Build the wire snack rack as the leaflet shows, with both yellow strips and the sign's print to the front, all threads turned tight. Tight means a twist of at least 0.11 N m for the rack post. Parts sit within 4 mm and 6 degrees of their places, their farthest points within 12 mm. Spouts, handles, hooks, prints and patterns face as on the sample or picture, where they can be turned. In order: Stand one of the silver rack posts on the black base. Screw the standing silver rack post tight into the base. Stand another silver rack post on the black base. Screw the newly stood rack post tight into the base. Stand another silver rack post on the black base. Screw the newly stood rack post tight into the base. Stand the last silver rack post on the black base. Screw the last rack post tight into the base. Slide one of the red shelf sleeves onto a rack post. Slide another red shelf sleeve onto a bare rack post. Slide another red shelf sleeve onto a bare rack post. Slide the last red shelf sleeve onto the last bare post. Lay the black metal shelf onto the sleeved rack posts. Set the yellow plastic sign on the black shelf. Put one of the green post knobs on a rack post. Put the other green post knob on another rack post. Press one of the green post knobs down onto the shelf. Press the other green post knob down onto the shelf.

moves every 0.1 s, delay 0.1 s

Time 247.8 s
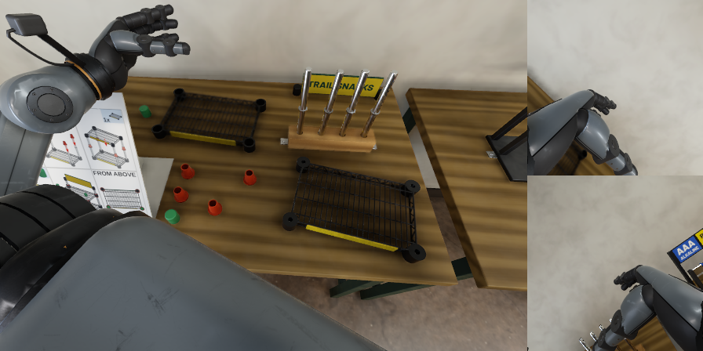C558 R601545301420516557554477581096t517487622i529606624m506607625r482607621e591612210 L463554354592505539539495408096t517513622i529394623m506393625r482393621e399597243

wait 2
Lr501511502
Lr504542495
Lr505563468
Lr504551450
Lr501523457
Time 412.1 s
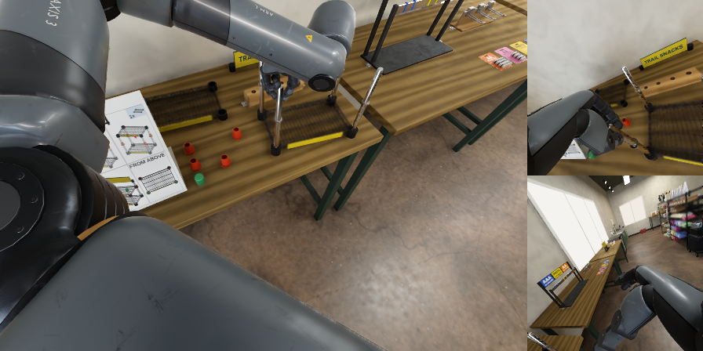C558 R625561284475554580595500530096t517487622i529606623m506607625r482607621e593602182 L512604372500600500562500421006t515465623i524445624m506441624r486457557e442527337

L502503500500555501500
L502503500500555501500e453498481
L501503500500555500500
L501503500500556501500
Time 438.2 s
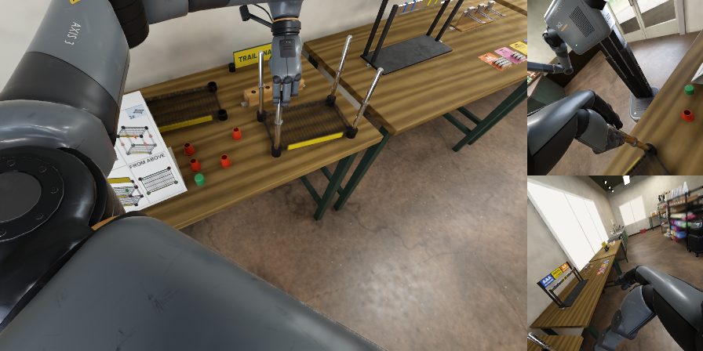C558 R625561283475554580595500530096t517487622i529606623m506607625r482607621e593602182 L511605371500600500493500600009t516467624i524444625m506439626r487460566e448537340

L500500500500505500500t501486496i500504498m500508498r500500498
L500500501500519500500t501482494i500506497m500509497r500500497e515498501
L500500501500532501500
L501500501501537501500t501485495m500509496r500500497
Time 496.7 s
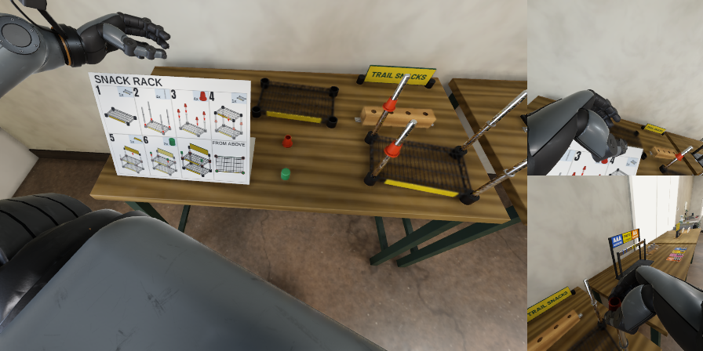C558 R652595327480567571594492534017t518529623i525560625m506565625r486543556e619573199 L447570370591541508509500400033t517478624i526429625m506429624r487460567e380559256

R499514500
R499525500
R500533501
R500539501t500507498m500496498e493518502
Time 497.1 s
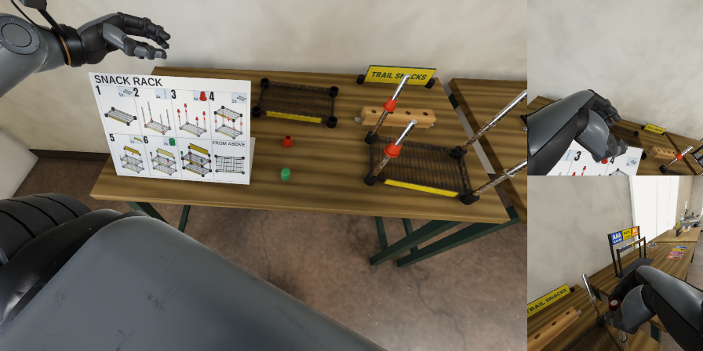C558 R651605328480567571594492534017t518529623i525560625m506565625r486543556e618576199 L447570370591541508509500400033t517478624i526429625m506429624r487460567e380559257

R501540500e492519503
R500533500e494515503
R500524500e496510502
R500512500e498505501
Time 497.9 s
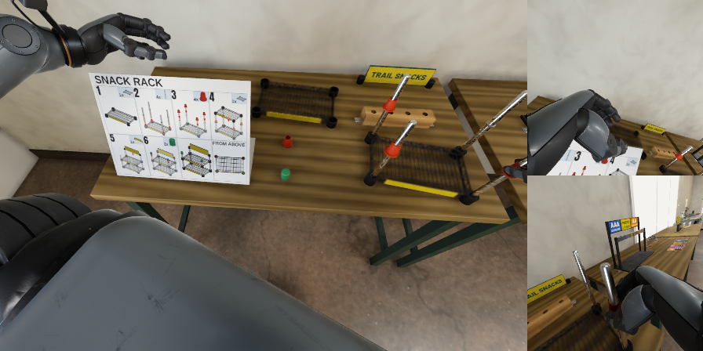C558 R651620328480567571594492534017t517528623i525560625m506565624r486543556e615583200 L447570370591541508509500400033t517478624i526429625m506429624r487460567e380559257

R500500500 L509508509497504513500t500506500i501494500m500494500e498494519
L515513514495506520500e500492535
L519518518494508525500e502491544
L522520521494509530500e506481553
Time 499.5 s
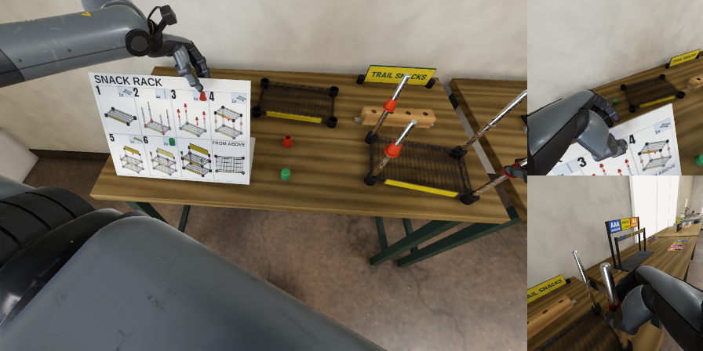C558 R651620328480567571594492534017t517528623i525560625m506565624r486543556e615583200 L461598379540589480491482402031t517477624i526430625m506429624r487460567e386541291

Lt500496500i500505500m500505500
Lt500496500i500505500m500505500
Lt500496500i500505500m500505500
Lt500496500i499505500m500505500
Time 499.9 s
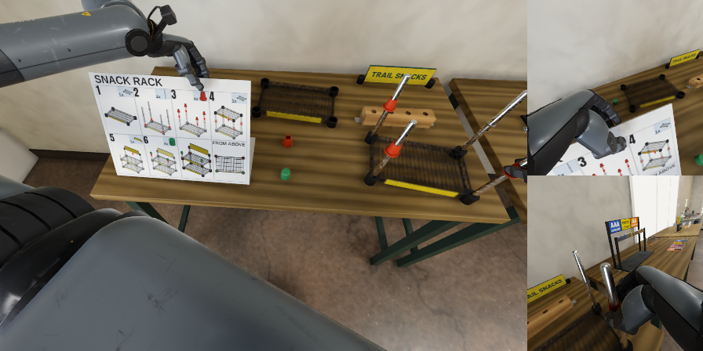C558 R651620328480567571594492534017t517528623i525560625m506565624r486543556e615583200 L461598379541589480491482402021t517472624i525435625m506435624r487460567e386541291

Lt500496500i499505500m500505500
Lt500495500i499506500m500505500
Lt500495500i499506500m500505500
Lt500495500i499506500m500505500
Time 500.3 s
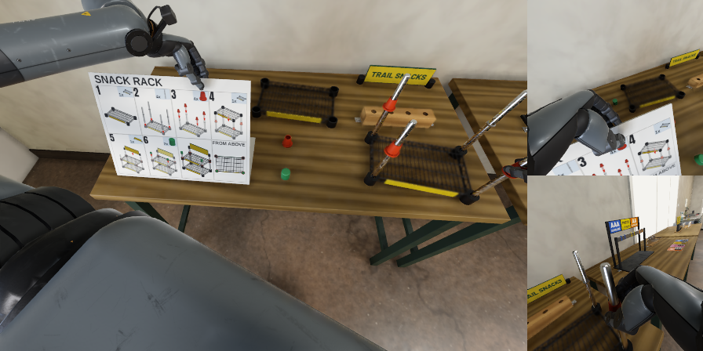C558 R651620328480567571594492534017t517528623i525560625m506565624r486543556e615583200 L461598379541589480491482402010t517467624i525441625m506441625r487460567e386541291

Lt500495500i500501499m500505500
Lt500495500m500505500
Lt500495500m500504500
Lt500499499i500503499m500501499
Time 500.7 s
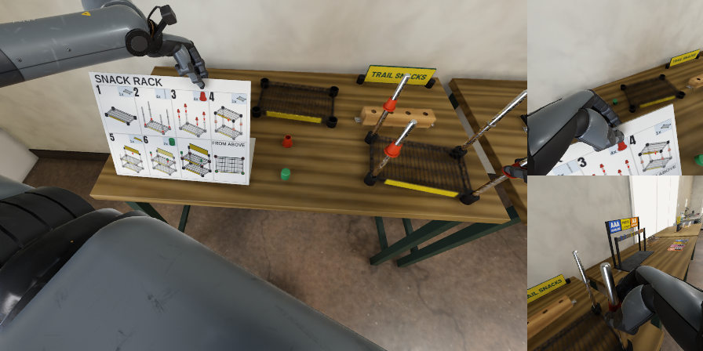C558 R651620328480567571594492534017t517528623i525560625m506565624r486543556e615583200 L461598379541589480491482402001t517462624i524442625m506446626r487460567e386541291

Lt500495498i500505499m500503498r500500499
Lt501492497i499507499m500505497r500500497
Lt501490496i499506498
L500500500i499506498m500506497r500500497
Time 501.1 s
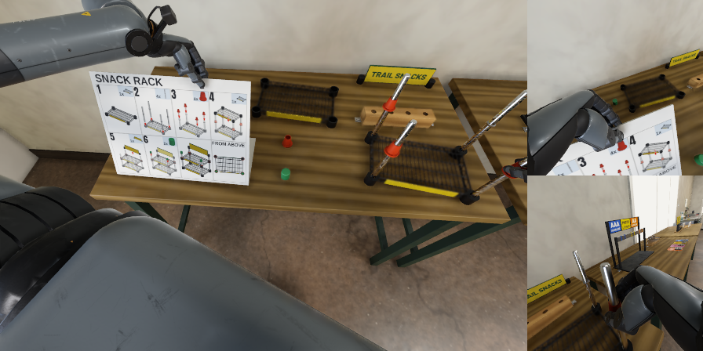C558 R651620328480567571594492534017t517528623i525560625m506565624r486543556e615583200 L461598379541589480491482402000t517461623i524444625m506446625r487459564e386541291

L505499502t501490497r500500497
L510499504r500500497
L513499505r500500497
L514499505
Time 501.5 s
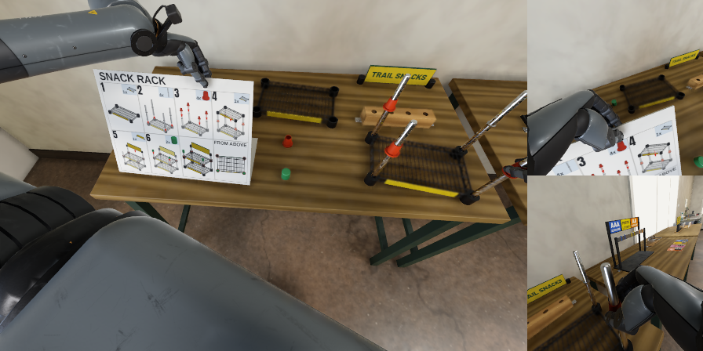C558 R651620328480567571594491534017t517528623i525560625m506565624r486543556e615583200 L464598381540589480491482402000t517461623i524445625m506447624r487459561e388538295

L514499505r500499497
R501500499 L514499505501500500500
L513499504
R500500500 L510499503r500499498
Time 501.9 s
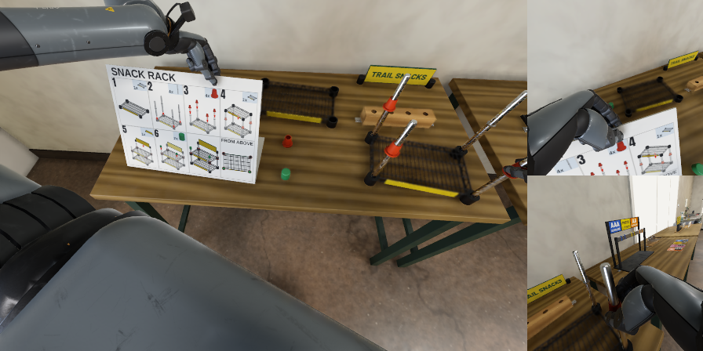C558 R651620327480567571594492534017t517528623i525560625m506565624r486543556e615583200 L470598383540589480491483402000t517461623i524445625m506447625r487458558e392533299

L506499502
hold
hold
L500499500
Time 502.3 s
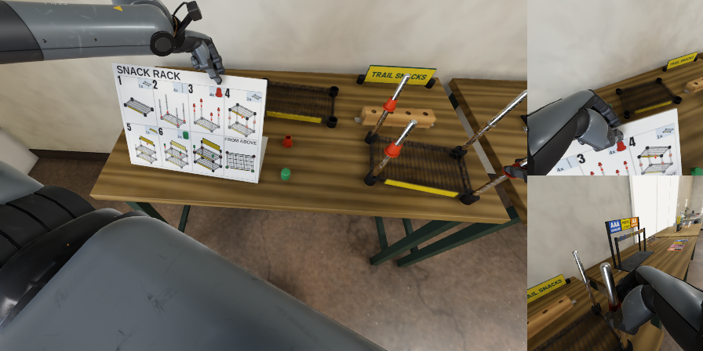C558 R651620328480567571594492534017t517528623i525560625m506565624r486543556e615583200 L471598383540589480491483402000t517461623i524445625m506446625r486458556e393531300

Lt501492498i500504499m500505498
Lt500497499i500501499m500502499
Lt500501500i500499500m500499500
Lt500502500i500499500
Lt500502500i500499500m500499500
Lt500503500i500498500m500498500
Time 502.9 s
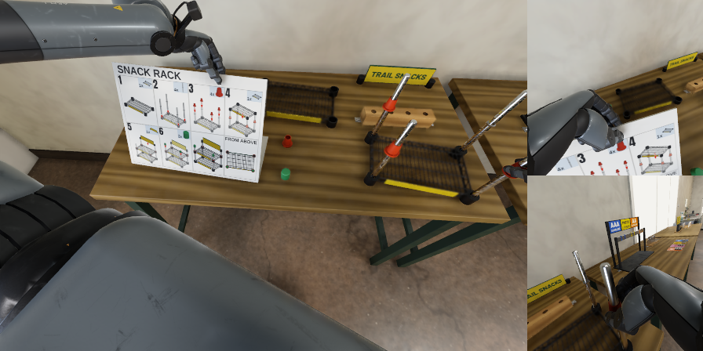C558 R651620328480567571594492534017t517528623i525560625m506565624r486543556e615583200 L471598383541589481491483402003t517463624i524443625m506444625r486458556e393531300

Lt500506500i501495500m500493499r500501502
Lt500511500i501489499m500487499r500501505
Lt500513500i501487500m500486500r500500506
Lr500501506
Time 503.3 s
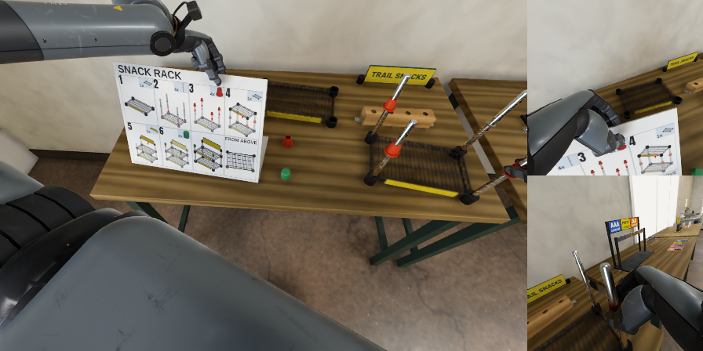C558 R651620328480567571594492534017t517528623i525560625m506565624r486543556e615583200 L471598383540589481491483402025t517473624i525432624m506432625r487459561e393531300

Lm500496500r500501505
Li500499500r500501504
hold
hold
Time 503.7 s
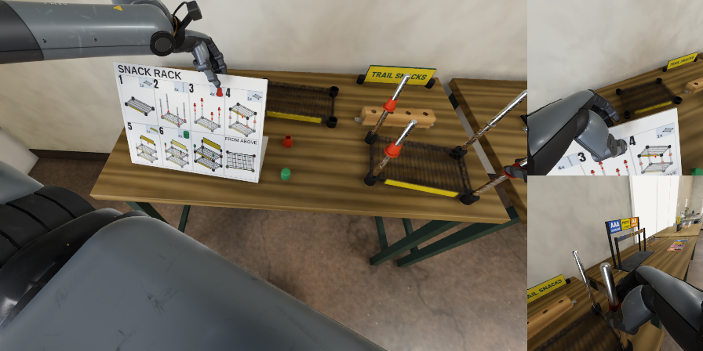C558 R651620328480567571594492534017t517528623i525560625m506565624r486543556e615583200 L471598383540589481491483402034t516478624i526428625m506428625r487460566e393531300

L500499500
L500492502
L501483505
L500475506
L499470506
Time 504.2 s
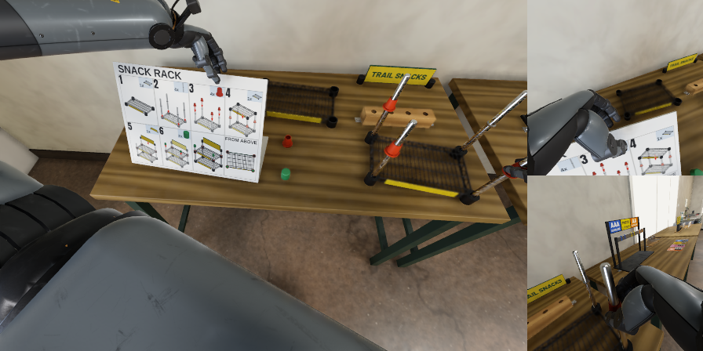C558 R651620328480567571594492534017t517528623i525560625m506565624r486543556e615583200 L471593385541589481491483402034t516478624i526428625m506428625r487460566e393531300

L497466504
L496464501
L495465499
L494466498
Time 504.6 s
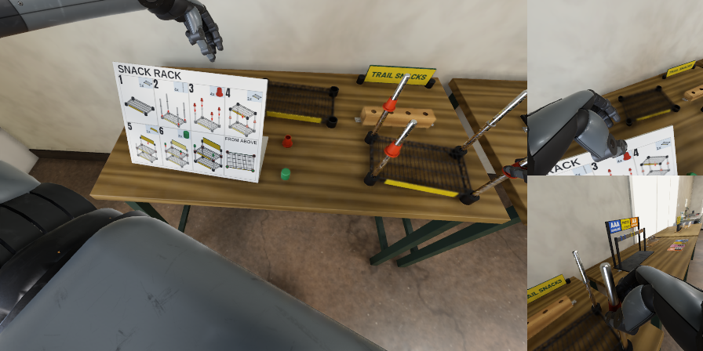C558 R651620328480567571594492534017t517528623i525560625m506565624r486543556e615583200 L470579386540589481491483402034t516478624i526428625m506428625r487460566e392532299

L495473498
L497483499
L499492500
L500497500
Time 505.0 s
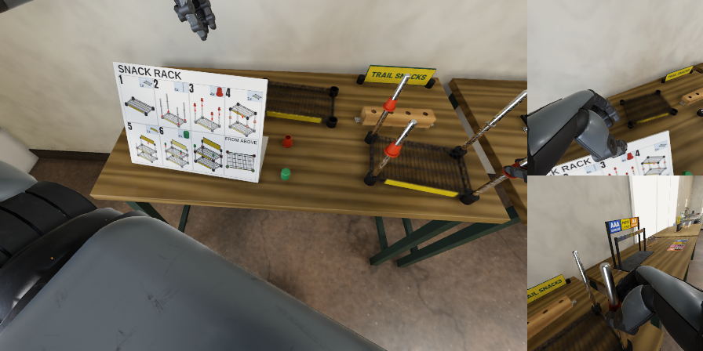C558 R651620328480567571594492534017t517528623i525560625m506565624r486543556e615583200 L468569386540589481490483402034t516478624i526428625m506428625r487460566e392533299

hold
hold
Rt500505499i500497499m500497499 L492500495499497493500e491515491
R500499499t500502500i500499500m500499500 L484501489499495485500e482535480
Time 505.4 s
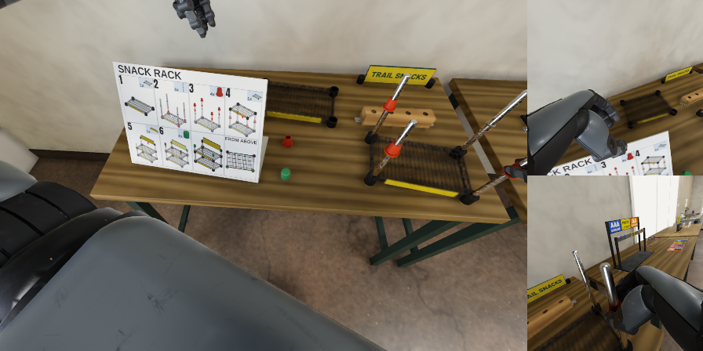C558 R651620328480567571594492534017t517528623i525560625m506565624r486543556e615583200 L468568385541589480491483402034t516478624i526428625m506428625r487460566e392533299

R502495491t500499500i500501500m500501500 L474503483501493477500e476556464
R504489483t500501500 L469502478505490472500e479566450
R507478476t500500499m500501500 L469502476508489472500
R507468473t500500499i500499499m500502500 L473501477510489475500
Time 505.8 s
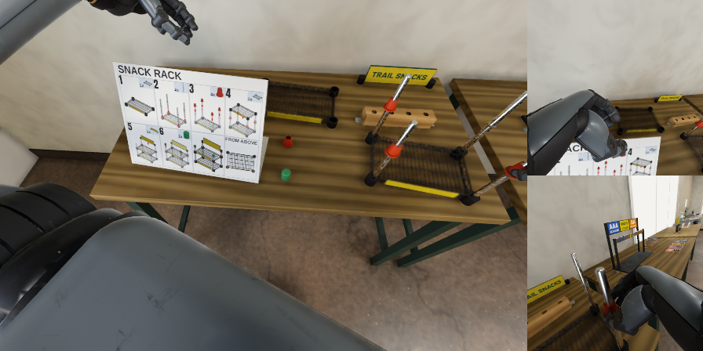C558 R653617323480568571594492534021t517527623i525564625m506565624r486543556e616581196 L458568378572569492499489401034t516478624i526428625m506428625r487460566e383554284

R505459482t500495500i500504500m500505500 L482500483509491482500
R502454494t500489500i501515500m500511500r500499505 L489502490506494489500
R500451502t500489501i501515500m500510500 L494502497
R499451503t500493501r500499505 L498502501500500498500
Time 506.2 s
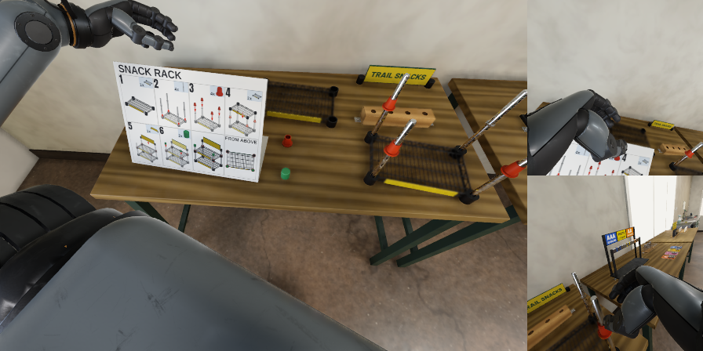C558 R654598318480567571594492534036t517520623i526571625m506573624r487542559e618569190 L451567373586551509510500400034t516478624i526428625m506428625r487460566e383574266

R500450500r500499505
R500449498r500499505e503482501
R500452498r500499504
R500458500
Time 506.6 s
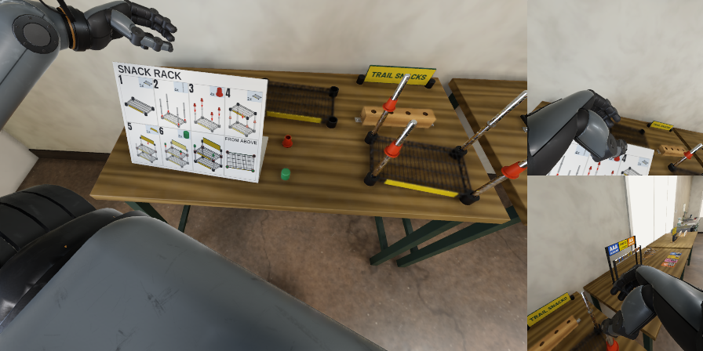C558 R654577317480567571594492534046t517515624i526578625m506577624r487541565e620560189 L451568373586550508509500400034t516478624i526428625m506428625r487460566e383575264

R500468501
R500479501
R500490500
hold
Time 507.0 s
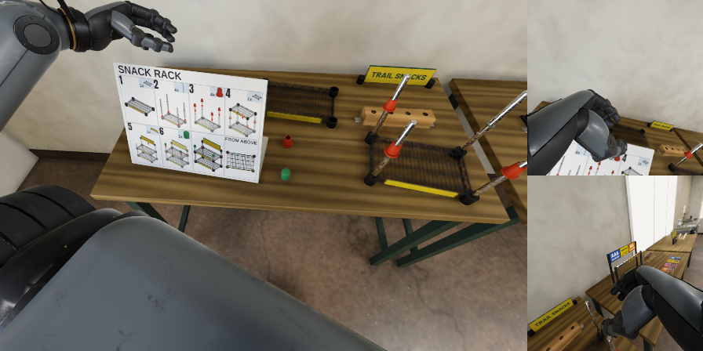C558 R654565318480568571594492534046t517515624i526578625m506578624r487541566e621555190 L451568373586550508509500400034t516478624i526428625m506428625r487460566e384575264

hold
L500500500
hold
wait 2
L500501501
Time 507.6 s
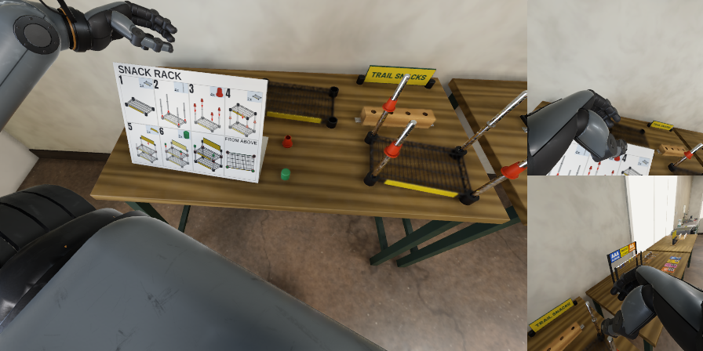C558 R654565318480567571594492534046t517515624i526578625m506578624r487541566e621555191 L451568373586550508509500400034t516478624i526428625m506428625r487460566e383575264

hold
hold
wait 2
R497498502501500502500
R494496505504500506500
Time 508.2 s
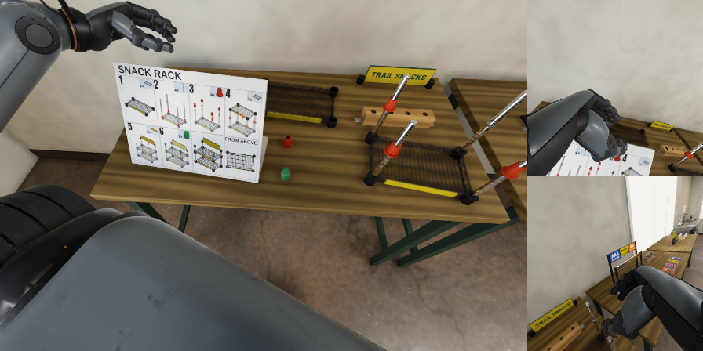C558 R654565318480567571594492534046t517515624i526578625m506578624r487541566e621555191 L451568373586550508509500400034t516478624i526428625m506428625r487460566e383575264

R490495508507500510500e501503504
R486492511510500514500e501502504
R481488515512500518500e501504504
R478485517514501523500e501509506
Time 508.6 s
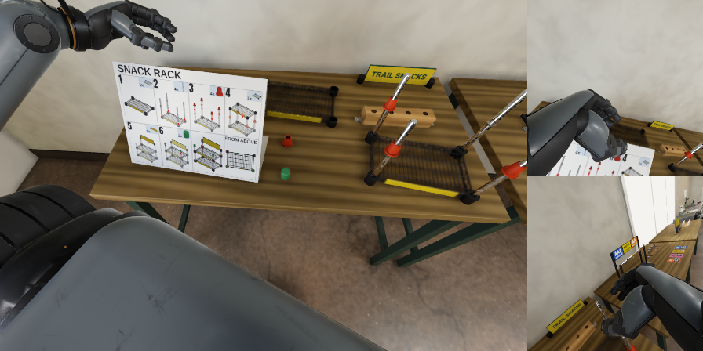C558 R650562321472557577594502533046t517515624i526578625m506578624r487541566e621556192 L451568373586550508509500400034t516478624i526428625m506428625r487460566e383574265

R476482518516501528500e501510507
R474479519518500533500e502508511
R474475519518500538500e502508512
R474472519518500543500e501512513
